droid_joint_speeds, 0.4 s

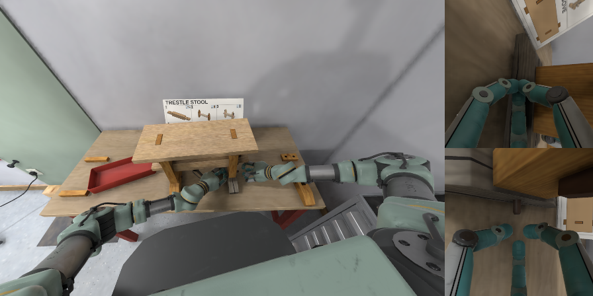R joints 53 61 -96 114 17 -34 132, 483 -224 34, 61 40 -68, 76 -53 37, 16, tips 0 -18 145, 13 7 145, -13 7 145. L joints 45 19 -93 91 -17 -35 -74, 506 -111 26, 61 -69 -37, 43 -10 90, 0, tips 0 5 146, 5 -3 147, -5 -3 146. Torso joints 436. Base. Camera 102 -19 669, 65 -14 -75, -22 -98 0

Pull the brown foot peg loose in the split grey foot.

[0.04, -0.01, -0.07, -0.02, -0.07, 0.02, 0.08, 0.85, 0.000, -0.017, 0.010, 0.030, 0.016, 0.017, -0.029, 0.017, 0.017, 0.00, 0.00, 0.00, 0.00, 0.01, -0.01, 0.00, 0.67, 0.000, 0.000, 0.000, 0.000, 0.000, 0.000, 0.000, 0.000, 0.000, 0.002, 0.000, 0.000, 0.000]
